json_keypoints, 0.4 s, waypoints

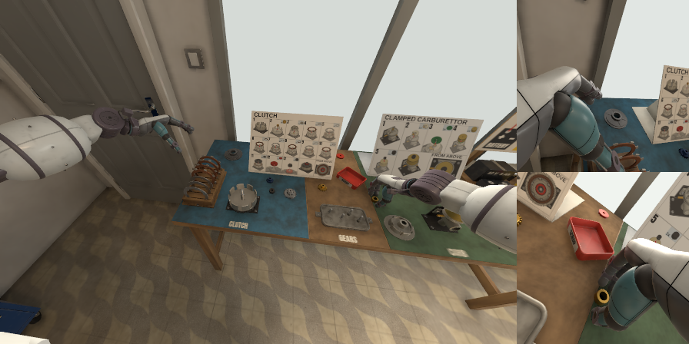R 686 -459 21, 0 -1 -100, 100 0 0, 41, tips 21 27 153, 30 89 155, 6 89 154. L 767 396 215, 5 -71 -70, -100 -3 -4, 119, tips 21 14 152, 30 -130 154, 6 -130 154. Base. Head 6 46. Camera 184 9 647, 69 8 -72, 11 -99 0
{"right": {"points": [685.8, -458.9, 140.6, 655.4, -459.5, 20.6, 716.5, -459.5, 20.6], "thumb": [21.5, 27.5, 153.2], "index": [29.6, 89.0, 154.7], "middle": [6.0, 89.0, 154.4]}, "left": {"points": [761.0, 480.9, 299.1, 697.9, 393.4, 212.1, 836.7, 397.7, 218.1], "thumb": [21.4, 13.5, 151.9], "index": [29.9, -129.6, 153.6], "middle": [5.8, -130.1, 154.5]}, "base": [0.0, 0.0, 0.000], "head": [0.109, 0.799]}

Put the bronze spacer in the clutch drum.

{"right": {"points": [686.2, -459.0, 140.4, 661.8, -459.6, 20.4, 710.7, -459.7, 20.4], "thumb": [21.6, 33.4, 153.2], "index": [29.5, 81.6, 154.7], "middle": [6.0, 81.8, 154.4]}, "left": {"points": [761.2, 480.9, 299.1, 698.1, 393.3, 212.0, 836.9, 397.6, 218.0], "index": [29.9, -129.5, 153.6], "middle": [5.8, -130.0, 154.5]}, "base": [0.0, -0.2, 0.000], "head": [0.107, 0.799]}
